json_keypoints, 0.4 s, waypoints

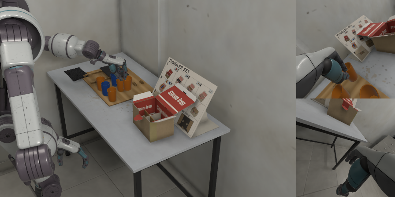R 171 -189 685, 0 1 -100, 91 -42 0, 97, tips 22 -1 153, 30 117 154, 6 117 154. L 595 228 865, 26 -10 -96, -91 30 -28, 0, tips 21 -49 153, 25 -67 155, 9 -55 79. Base. Camera -42 -1665 1926, 33 79 -52, 92 -40 -1
{"right": {"points": [170.5, -190.0, 805.0, 117.6, -164.4, 685.0, 223.9, -214.1, 684.9], "thumb": [21.7, -1.0, 153.2], "index": [29.8, 116.5, 154.5], "middle": [5.9, 117.0, 154.4]}, "left": {"points": [564.0, 239.8, 980.8, 585.9, 231.2, 862.7, 604.1, 225.2, 868.2], "thumb": [21.2, -49.2, 152.8], "index": [24.8, -66.8, 154.5], "middle": [8.6, -55.0, 79.3]}, "base": [0.0, 0.0, 0.000]}

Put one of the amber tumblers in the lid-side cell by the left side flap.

{"right": {"points": [170.0, -190.3, 804.6, 116.9, -164.5, 684.7, 223.6, -214.4, 684.5], "index": [29.7, 116.2, 154.7], "middle": [5.9, 117.1, 154.4]}, "left": {"points": [572.1, 148.9, 1034.3, 595.0, 144.1, 916.2, 614.1, 141.6, 921.7], "thumb": [22.7, -62.0, 148.6], "index": [27.0, -54.1, 149.7], "middle": [8.6, -55.7, 78.9]}}
